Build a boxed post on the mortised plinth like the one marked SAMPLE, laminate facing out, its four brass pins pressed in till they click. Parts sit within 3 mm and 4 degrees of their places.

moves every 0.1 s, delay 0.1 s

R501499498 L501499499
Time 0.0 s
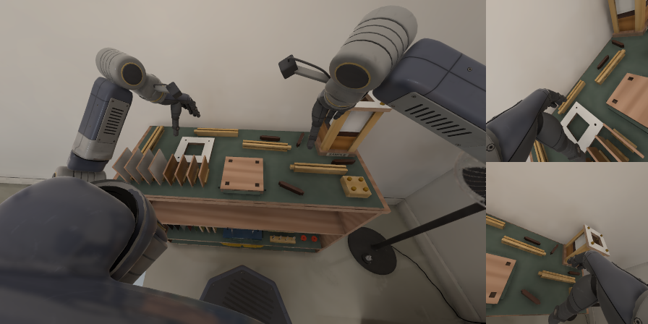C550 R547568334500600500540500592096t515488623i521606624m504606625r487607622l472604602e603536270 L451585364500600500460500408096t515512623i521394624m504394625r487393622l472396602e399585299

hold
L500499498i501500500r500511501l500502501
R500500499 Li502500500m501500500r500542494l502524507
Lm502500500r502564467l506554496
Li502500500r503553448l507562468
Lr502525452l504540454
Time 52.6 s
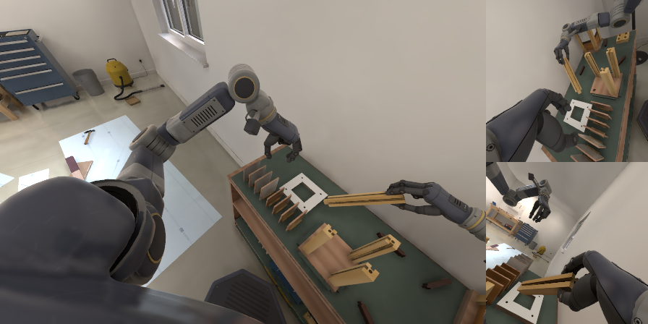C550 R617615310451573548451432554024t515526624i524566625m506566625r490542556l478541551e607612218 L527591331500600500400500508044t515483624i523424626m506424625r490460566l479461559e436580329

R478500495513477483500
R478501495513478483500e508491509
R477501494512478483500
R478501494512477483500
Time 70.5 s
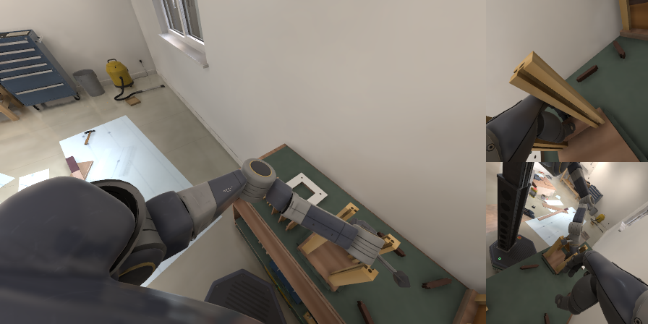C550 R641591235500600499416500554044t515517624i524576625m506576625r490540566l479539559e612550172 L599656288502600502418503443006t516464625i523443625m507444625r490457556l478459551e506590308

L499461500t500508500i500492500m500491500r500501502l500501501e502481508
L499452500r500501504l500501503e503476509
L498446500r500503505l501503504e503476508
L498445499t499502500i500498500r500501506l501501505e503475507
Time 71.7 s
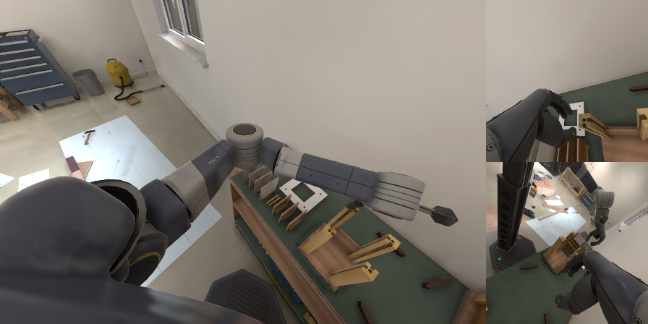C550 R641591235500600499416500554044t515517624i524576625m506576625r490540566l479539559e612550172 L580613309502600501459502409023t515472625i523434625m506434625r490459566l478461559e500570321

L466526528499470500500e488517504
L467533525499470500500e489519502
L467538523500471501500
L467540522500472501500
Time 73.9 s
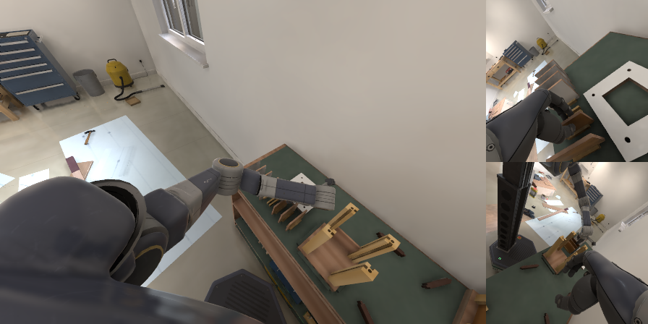C550 R641591235500600499416500554044t515517624i524576625m506576625r490540566l479539559e612550172 L547664333500600500558500419009t515465625i524442626m506441625r490459566l478461559e486599317

Lt500499500i500506500m500505500
Lt500496498i500502499m500502499
L499500499t501488496i499504498m500503498r500500498l500500499
Lt502481493i498506497m500505497r500500497l501500497
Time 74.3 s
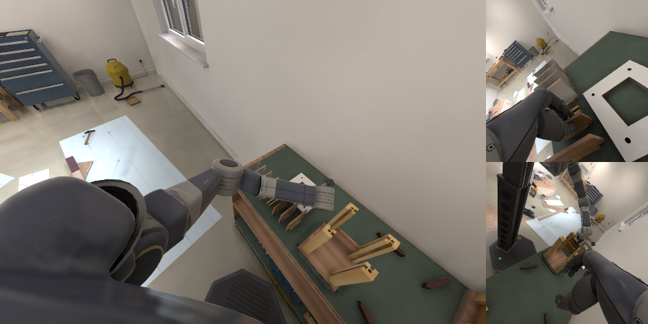C550 R641591235500600499416500554044t515517624i524576625m506576625r490540566l479539559e612550172 L547664333500600500558500419004t515465625i524446626m506445626r490459566l478461559e486599317

Lt502481493i498508497m500507496
Li498509496m499508496r500500497
Lr500500497l501499498
L499498500l500500498
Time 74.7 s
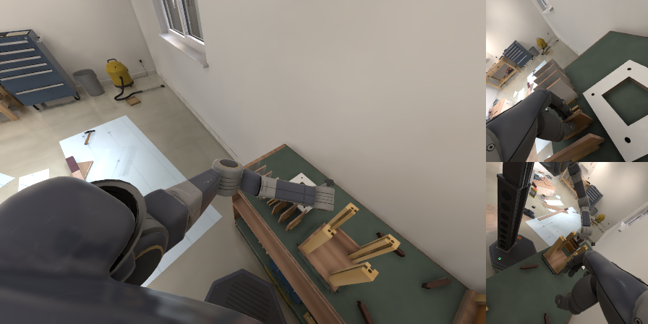C550 R641591235500600499416500554044t515517624i524576625m506576625r490540566l479539559e612550172 L547664333500600500558500419002t515462624i524445626m506445625r490460562l479461556e486599317

L499493500r500500497l500500498
L499485500500501500500l500500498
L499475502500505500500e497488510
L499466505500511500500r500499498l500499498e492483515
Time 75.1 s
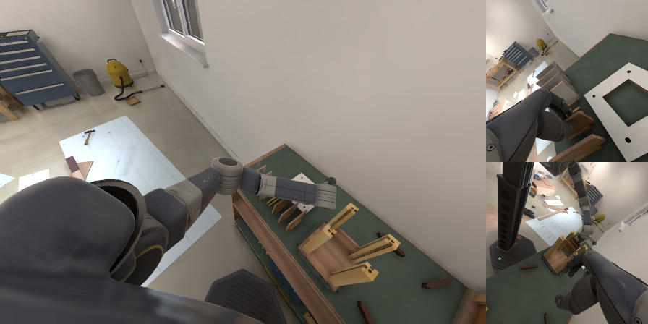C550 R641591235500600499416500554044t515517624i524576625m506576625r490540566l479539559e612550172 L547660333500600500557500418002t515462624i524445625m506445625r490460559l479460553e486598318

L499461509500520500500e485480518
L500458512500527500500e479476520
L500457514500530500500r499499498l500499499e476474520
L501457514500531500500e474474518
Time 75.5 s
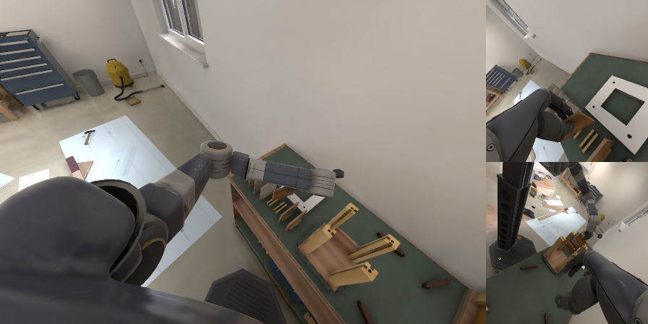C550 R641591235500600499416500554044t515517624i524576625m506576625r490540566l479539559e612550172 L548640339500600500521500402002t515461624i524445625m506445625r490459557l478459552e476586328

L501457513500531500500e472473516
L501457513500531500500e472474513
L501460510499531500500e474478509
L502463506499530500500e474480507
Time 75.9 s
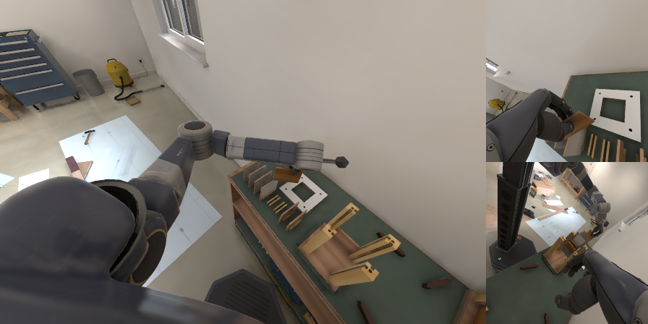C550 R641591235500600499416500554044t515517624i524576625m506576625r490540566l479539559e612550172 L549623344500600500479500402002t515461624i524445625m506445625r490458556l478459551e467577333

L503466502500530500500e479484504
L504469498500531500500e480487503
L505473493500531500500e484489502
L506476489500531500500
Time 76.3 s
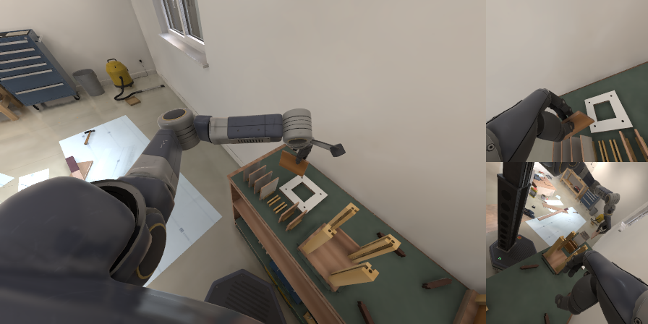C550 R641591235500600499416500554044t515517624i524576625m506576625r490540566l479539559e612550172 L551609344500600500437500422002t515461624i524445625m506445625r490458556l478459551e457569335

L507479484500531499500
L508484479500531499500
L509488475500531500500
L510491471500530500500e509500500
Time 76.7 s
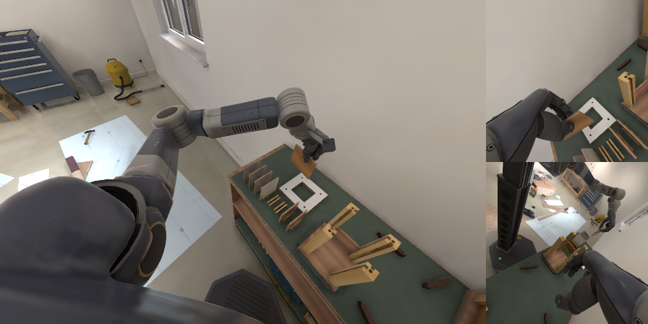C550 R641591235500600499416500554044t515517624i524576625m506576625r490540566l479539559e612550172 L556600335500600500406500466002t515461624i524445625m506445625r490458556l478459551e455568335

L510493467500530500500e511500500
L510495465500531500500
L511496463500531500500
L511496463500531500500
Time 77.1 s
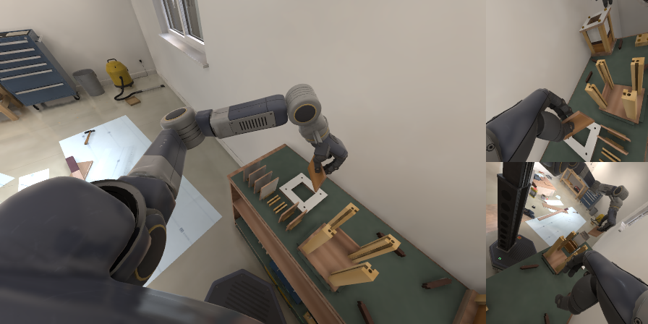C550 R641591235500600499416500554044t515517624i524576625m506576625r490540566l479539559e612550172 L560598322500600500400500507002t515461624i524445625m506445625r490458556l478459551e459568335

L511496464500531500500
L512496464500531500500e530500495
L511496464500530500500e533498493
L511496464500530499500e533499491
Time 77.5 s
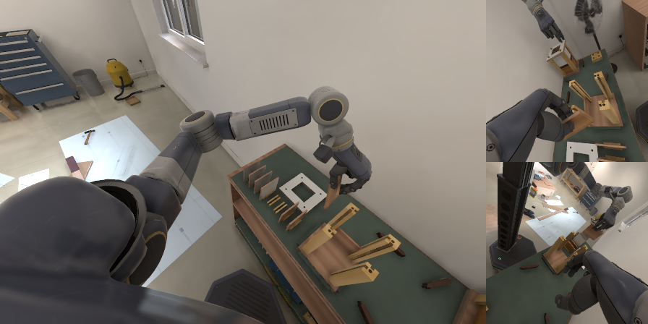C550 R641591235500600499416500554044t515517624i524576625m506576625r490540566l479539559e612550172 L566596306499600500414500552002t515461624i524445625m506445625r490458556l478459551e472570333

L509500468500527499500
L507504474500521500500
L504508485500513500500
L500511494500505500500
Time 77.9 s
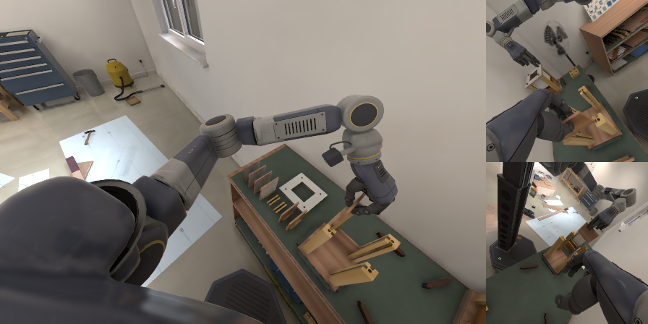C550 R641591235500600499416500554044t515517624i524576625m506576625r490540566l479539559e612550172 L571597293500600500439500579002t515461624i524445625m506445625r490458556l478459551e485570329

L498508498
hold
hold
hold
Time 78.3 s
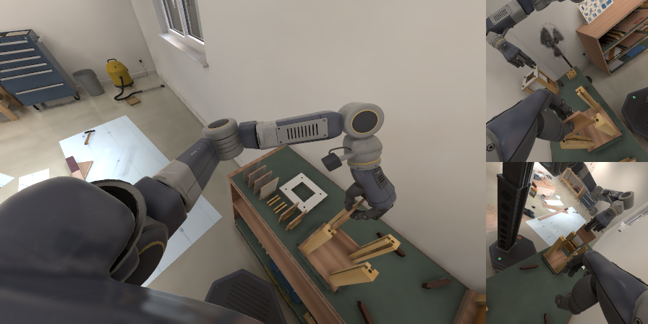C550 R641591235500600499416500554044t515517624i524576625m506576625r490540566l479539559e612550172 L571600293500600500441500580002t515461624i524445625m506445625r490458556l478459551e486572328

hold
L499502500500500499500
L499504500500500498500
L499505499
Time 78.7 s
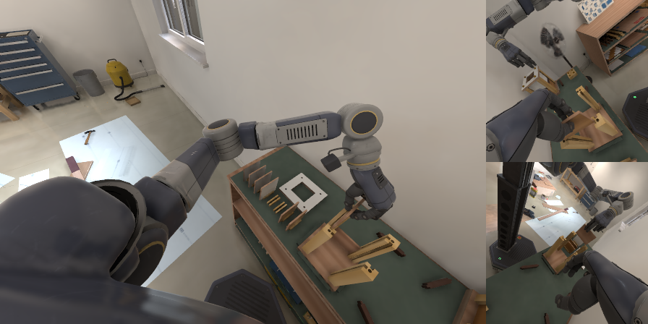C550 R641591235500600499416500554044t515517624i524576625m506576625r490540566l479539559e612550172 L571601293501600500441501580002t515461624i524445625m506445625r490458556l478459551e486572328

L499505499501500499500
L499504499
L498504500
L498504500
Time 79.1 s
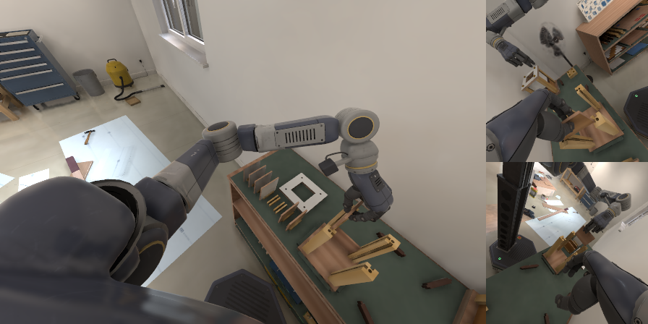C550 R641591235500600499416500554044t515517624i524576625m506576625r490540566l479539559e612550172 L572603293502600500441501581002t515461624i524445625m506445625r490458556l478459551e486574328

L498503500
L498502499
hold
hold
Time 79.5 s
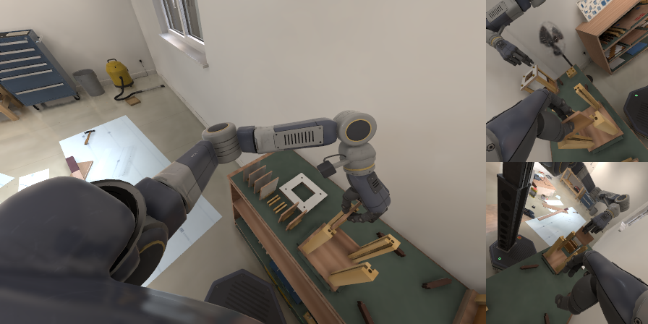C550 R641591235500600499416500554044t515517624i524576625m506576625r490540566l479539559e612550172 L571605293502600500441501580002t515461624i524445625m506445625r490458556l478459551e485575328

L499500500
L499506500e499501500
L499514499t503483494i498510496m500509495r500499500e497504500
L499524499500499500500
L498532500
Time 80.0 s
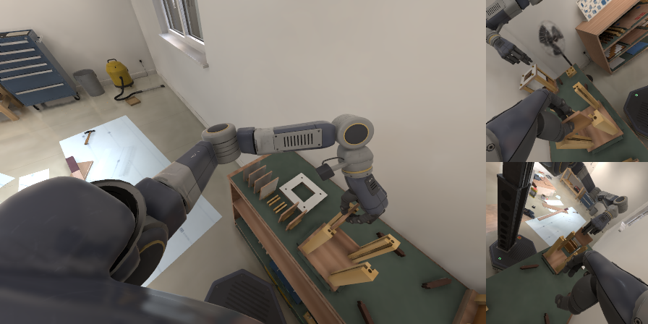C550 R641591235500600499416500554044t515517624i524576625m506576625r490540566l479539559e612550172 L572608293502600500441501580002t515462624i524445625m506445625r490458556l478459551e485576328

L498537500499500501500
L499539500
L499540499e498518494
L498540499e497516494
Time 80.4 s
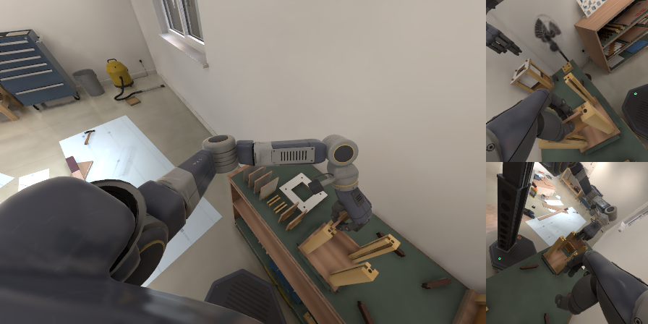C550 R641591235500600499416500554044t515517624i524576625m506576625r490540566l479539559e612550172 L572627293500600499440501580002t515462624i524445625m507445625r490457556l478459551e483587325

L498539500e498517493
L498539500e499518492
L498539499e500517491
L499537499e501515491
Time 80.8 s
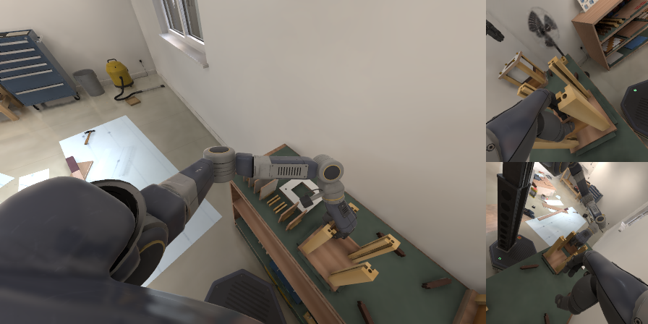C550 R641591235500600499416500554044t515517624i524576625m506576625r490540566l479539559e612550172 L572645293500600499440501580002t515462624i524445625m507445625r490457556l478459551e482594322

L499530499
L499521499
L499513500
L498508500
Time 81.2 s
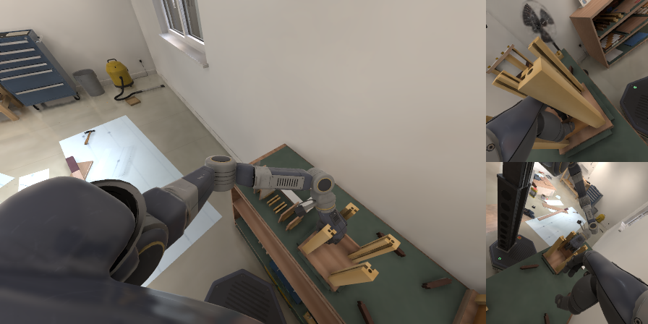C550 R641591235500600499416500554044t515517624i524576625m506576625r490540566l479539559e612550172 L572656293500600499440501580002t515462624i524445625m507445625r490457556l478459551e482598319

L499503500
hold
hold
hold
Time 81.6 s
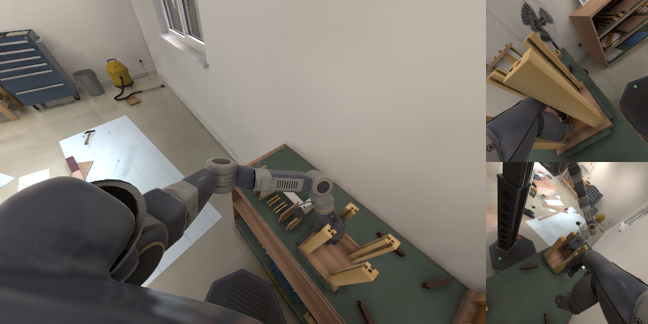C550 R641591235500600499416500554044t515517624i524576625m506576625r490540566l479539559e612550172 L572658293501600499440501580002t515462624i524445625m507445625r490457556l478459551e482599319

Lt501491497i498505498m500504498
L498498500t499500500i500501500m500501500
L498493500t500502500i500498500m500499500
L499485500t500503500i500497500m500497500
L499471499t500503500i500496500m500496500
L498459499t500507500i500492500m500492500r500501502l500501501e501482510
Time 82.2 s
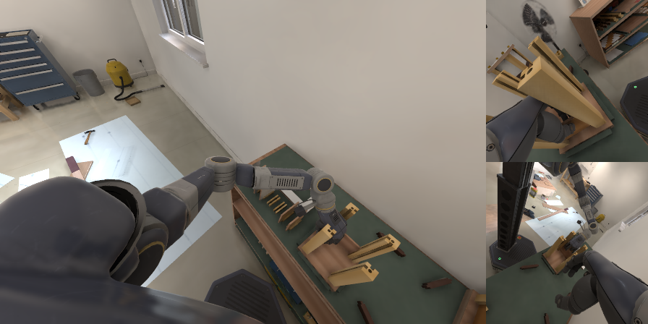C550 R641591235500600499416500554044t515517624i524576625m506576625r490540566l479539559e612550172 L572654293500600500440501580007t515465625i524443625m507443625r490457556l478459551e482598319

L498451499t500507500i500492500m500492500r500501504l500501504e502477512
L499446499l500501503e504475511
L499444500r500501507l501501506e506474510
L498444500499498500500m499499500r500501505l501501504e504475509
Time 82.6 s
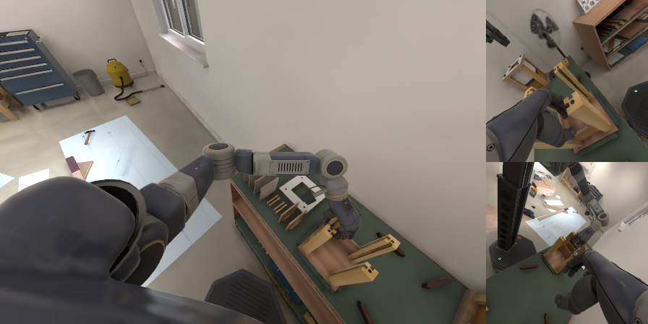C550 R641591235500600499416500554044t515517624i524576625m506576625r490540566l479539559e612551172 L572632293501600500440501580022t515472625i524435625m507434625r490459560l478460554e482589324

L492449505499489500500r500501505l501501504e493478511
L486454510500479500500r500500502e480479514
L483458514500473500500e474479514
L481460515500470500500l500500501
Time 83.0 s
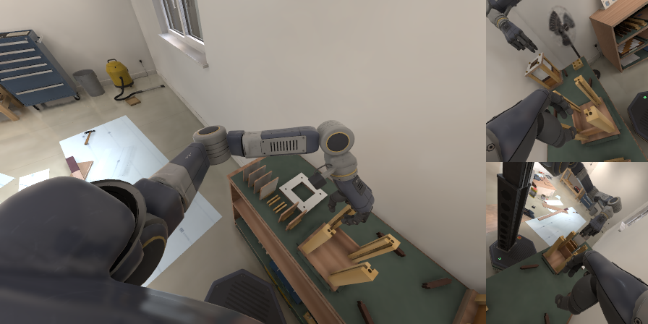C550 R641591235500600499416500554044t515517624i524576625m506576625r490540566l479539559e612550172 L568609296501600500424501565023t515472624i524434625m506434625r490460565l479461559e478579330

L482461515499469500500
L483463514499470501500
L484468514500470501500
L485474514500469500500e484473504
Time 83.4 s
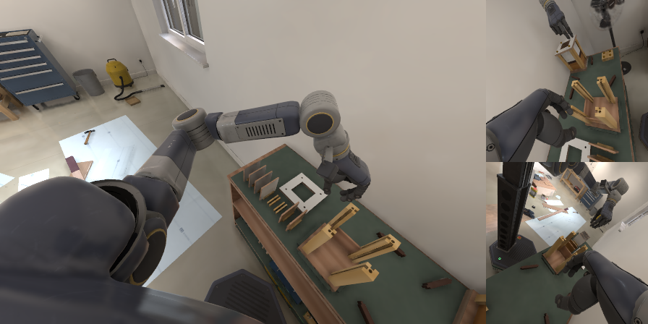C550 R641591235500600499416500554044t515517624i524576625m506576625r490540566l479539559e612550172 L560591304501600500402501518023t515472625i524434625m506434625r490459566l479461560e465566335

L486482513500469500500e486474503
L487490512499470500500
L490498511499470500500
L492505511500469500500
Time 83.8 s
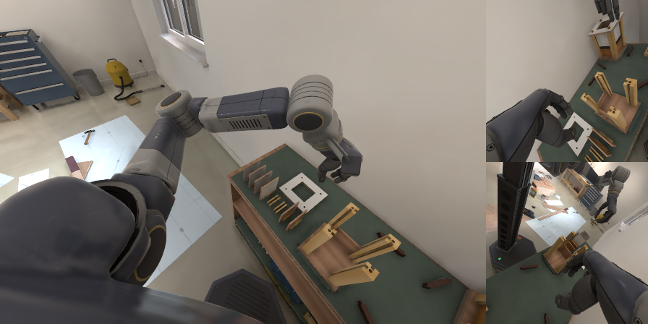C550 R641591235500600499416500554044t515517624i524576625m506576625r490540566l479539559e612550172 L555586309501600500403501477023t515472625i524434625m506434625r490459566l479461560e461558335

L494514509500469500500
L495521508500470500500e511494499
L497529508500470500500e517498498
L498535508500469500500
